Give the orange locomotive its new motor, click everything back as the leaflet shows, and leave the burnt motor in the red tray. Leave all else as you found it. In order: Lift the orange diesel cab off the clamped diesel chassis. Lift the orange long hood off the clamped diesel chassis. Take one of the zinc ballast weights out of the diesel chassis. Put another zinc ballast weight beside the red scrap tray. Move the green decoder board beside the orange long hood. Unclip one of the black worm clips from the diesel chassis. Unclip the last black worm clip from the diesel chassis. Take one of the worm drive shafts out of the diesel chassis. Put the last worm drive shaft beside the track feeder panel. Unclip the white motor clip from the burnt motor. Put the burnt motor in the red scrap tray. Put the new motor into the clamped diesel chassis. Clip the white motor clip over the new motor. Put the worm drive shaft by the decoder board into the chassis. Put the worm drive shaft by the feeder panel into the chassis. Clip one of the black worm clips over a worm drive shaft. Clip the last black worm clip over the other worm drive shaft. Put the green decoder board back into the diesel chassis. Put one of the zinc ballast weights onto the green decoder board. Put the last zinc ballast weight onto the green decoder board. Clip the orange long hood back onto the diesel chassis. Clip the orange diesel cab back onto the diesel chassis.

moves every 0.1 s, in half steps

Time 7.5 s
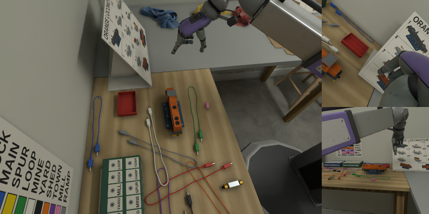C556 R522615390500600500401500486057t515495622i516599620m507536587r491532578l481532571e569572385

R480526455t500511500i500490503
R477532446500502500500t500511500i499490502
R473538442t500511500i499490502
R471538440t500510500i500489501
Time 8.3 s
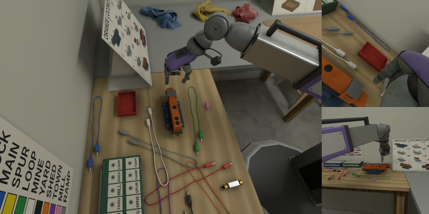C556 R510632366501600500401501487026t515516622i515578623m507536587r491532578l481532571e560585365

R483550463t500498500i500497500
R492550481t501513497i502482498m500499497r500499497l502500497
R497540492t500499500i500499500m499500500r500499500l501500500
R502532498t500499500i500502500r500500501
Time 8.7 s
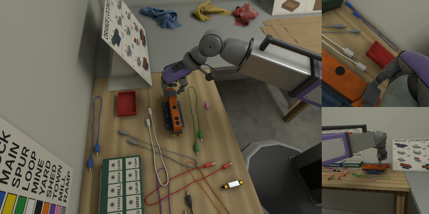C556 R508642362500600500401500487018t515521621i516572623m506536586r492531577l482532570e559594360

R502526502t499496501i499507500
R502516502
Ri500502500
hold
hold
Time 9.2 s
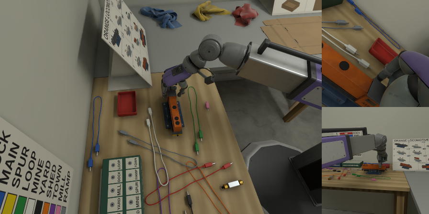C556 R509645362500600500401500487023t515518622i516577623m506536587r491532578l481532571e559597360

hold
hold
R502496500
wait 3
Rt500504500i499497500
Rt500505500i499495500
